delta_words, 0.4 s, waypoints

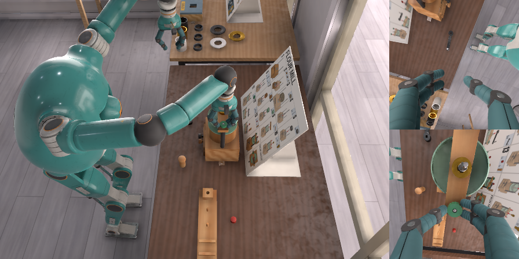R 72 980 797, 0 100 0, 99 0 16, 23, tips 0 -21 146, 12 20 147, -12 19 147. L -125 872 1124, -1 100 0, -97 -1 -26, 36, tips 0 26 145, 12 -26 147, -12 -26 146. Base. Camera 1221, -3 79 62, 100 3 0

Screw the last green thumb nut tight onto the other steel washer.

R right 0 close 20t500517493i500487496m500486495 L right 0 open 1t500500500i500500500m500500500 B500500500
